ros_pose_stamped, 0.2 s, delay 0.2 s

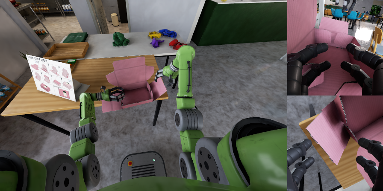R 576 -206 985, 26 21 -94, 29 91 29, 80, tips 18 -48 147, 18 48 147, -18 48 147, -18 -48 146. L 571 93 895, 12 -99 -7, -99 -12 10, 30, tips 19 27 146, 18 -20 146, -18 -16 145, -18 19 146. Base. Camera 105 -9 1473, 59 -7 -80, -12 -99 0
right_pose: {position: {x: 0.5760, y: -0.2065, z: 0.9848}, orientation: {x: 0.162, y: 0.972, z: 0.129, w: 0.114}}
right_gripper: {position: 0.0798}
right_thumb: {thumb_x: 0.0184, thumb_y: -0.0479, thumb_z: 0.1466}
right_index: {index_x: 0.0184, index_y: 0.0479, index_z: 0.1466}
right_middle: {middle_x: -0.0184, middle_y: 0.0479, middle_z: 0.1466}
right_ring: {ring_x: -0.0184, ring_y: -0.0485, ring_z: 0.1464}
left_pose: {position: {x: 0.5709, y: 0.0928, z: 0.8951}, orientation: {x: 0.571, y: -0.458, z: 0.486, w: 0.477}}
left_gripper: {position: 0.0303}
left_thumb: {thumb_x: 0.0186, thumb_y: 0.0265, thumb_z: 0.1460}
left_index: {index_x: 0.0184, index_y: -0.0198, index_z: 0.1458}
left_middle: {middle_x: -0.0184, middle_y: -0.0156, middle_z: 0.1451}
left_ring: {ring_x: -0.0184, ring_y: 0.0186, ring_z: 0.1455}
base: {forward: 0.0000, left: 0.0000, turn_left: 0.000}

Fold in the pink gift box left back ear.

right_pose: {position: {x: 0.5739, y: -0.2528, z: 0.9769}, orientation: {x: 0.034, y: 0.973, z: 0.190, w: 0.127}}
right_gripper: {position: 0.0797}
right_thumb: {thumb_x: 0.0184, thumb_y: -0.0481, thumb_z: 0.1466}
right_index: {index_x: 0.0184, index_y: 0.0483, index_z: 0.1470}
right_middle: {middle_x: -0.0184, middle_y: 0.0476, middle_z: 0.1466}
right_ring: {ring_x: -0.0184, ring_y: -0.0484, ring_z: 0.1465}
left_pose: {position: {x: 0.5713, y: 0.0932, z: 0.8861}, orientation: {x: 0.559, y: -0.473, z: 0.501, w: 0.461}}
left_gripper: {position: 0.0302}
left_thumb: {thumb_x: 0.0186, thumb_y: 0.0270, thumb_z: 0.1458}
left_middle: {middle_x: -0.0184, middle_y: -0.0196, middle_z: 0.1462}
left_ring: {ring_x: -0.0184, ring_y: 0.0200, ring_z: 0.1455}
